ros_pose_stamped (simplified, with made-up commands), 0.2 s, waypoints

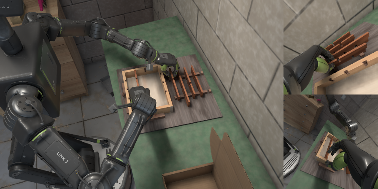R 387 -101 155, -6 16 -99, 1 99 16, 27, tips 15 26 124, 24 68 126, 6 68 126, -10 40 66, -22 39 60. L 587 110 61, 16 -5 -99, -99 0 -16, 2, tips 15 -37 124, 24 -54 125, 6 -54 124, -10 -40 61, -21 -40 55. Base. Camera 389 -744 1021, 3 62 -78, 98 -17 -10
right_pose: {position: {x: 0.3873, y: -0.1010, z: 0.1552}, orientation: {x: -0.005, y: -0.996, z: -0.078, w: 0.033}}
right_gripper: {position: 0.0265}
right_thumb: {thumb_x: 0.0149, thumb_y: 0.0262, thumb_z: 0.1242}
right_index: {index_x: 0.0238, index_y: 0.0677, index_z: 0.1256}
right_middle: {middle_x: 0.0058, middle_y: 0.0677, middle_z: 0.1256}
right_ring: {ring_x: -0.0101, ring_y: 0.0402, ring_z: 0.0657}
right_little: {little_x: -0.0217, little_y: 0.0387, little_z: 0.0597}
left_pose: {position: {x: 0.5873, y: 0.1102, z: 0.0610}, orientation: {x: -0.702, y: 0.707, z: -0.076, w: 0.040}}
left_gripper: {position: 0.0021}
left_thumb: {thumb_x: 0.0151, thumb_y: -0.0372, thumb_z: 0.1236}
left_index: {index_x: 0.0238, index_y: -0.0542, index_z: 0.1251}
left_middle: {middle_x: 0.0060, middle_y: -0.0544, middle_z: 0.1244}
left_ring: {ring_x: -0.0100, ring_y: -0.0402, ring_z: 0.0607}
left_little: {little_x: -0.0211, little_y: -0.0402, little_z: 0.0549}
base: {forward: 0.0000, left: 0.0000, turn_left: 0.000}

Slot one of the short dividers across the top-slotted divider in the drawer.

right_pose: {position: {x: 0.3879, y: -0.0995, z: 0.1547}, orientation: {x: -0.008, y: -0.996, z: -0.078, w: 0.032}}
right_gripper: {position: 0.0271}
right_thumb: {thumb_x: 0.0152, thumb_y: 0.0251, thumb_z: 0.1244}
right_index: {index_x: 0.0238, index_y: 0.0685, index_z: 0.1257}
right_middle: {middle_x: 0.0058, middle_y: 0.0676, middle_z: 0.1256}
right_ring: {ring_x: -0.0102, ring_y: 0.0404, ring_z: 0.0652}
right_little: {little_x: -0.0214, little_y: 0.0387, little_z: 0.0597}
left_pose: {position: {x: 0.5783, y: 0.1180, z: 0.1433}, orientation: {x: -0.654, y: 0.749, z: -0.107, w: 0.002}}
left_gripper: {position: 0.0000}
left_thumb: {thumb_x: 0.0181, thumb_y: -0.0592, thumb_z: 0.1142}
left_index: {index_x: 0.0210, index_y: -0.0423, index_z: 0.1202}
left_middle: {middle_x: 0.0053, middle_y: -0.0446, middle_z: 0.1191}
left_ring: {ring_x: -0.0099, ring_y: -0.0418, ring_z: 0.0564}
left_little: {little_x: -0.0214, little_y: -0.0413, little_z: 0.0512}
base: {forward: -0.0003, left: -0.0002, turn_left: 0.000}
